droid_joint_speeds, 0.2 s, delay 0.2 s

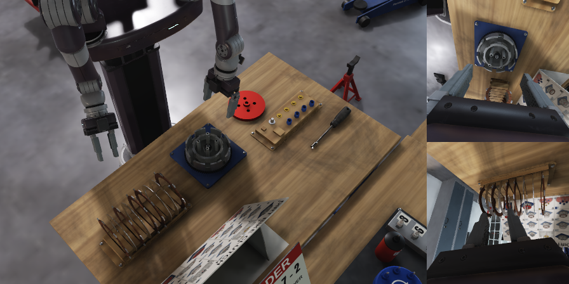R joints 25 9 76 103 -6 -55 -18, 379 -318 1059, 69 -23 -68, 11 97 -22, 37. L joints -13 25 38 93 32 22 -96, 428 59 1084, 4 -21 -98, 98 19 0, 94. Torso joints 927. Base. Camera 1175 -439 2173, -48 30 -82, 56 83 -2

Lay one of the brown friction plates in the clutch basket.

[0.00, 1.16, 0.21, -1.22, -0.78, -0.68, 0.25, 0.81, 0.01, -0.04, 0.00, 0.04, 0.00, 0.00, -0.01, 0.00, 0.001, 0.000, 0.000, 0.00]
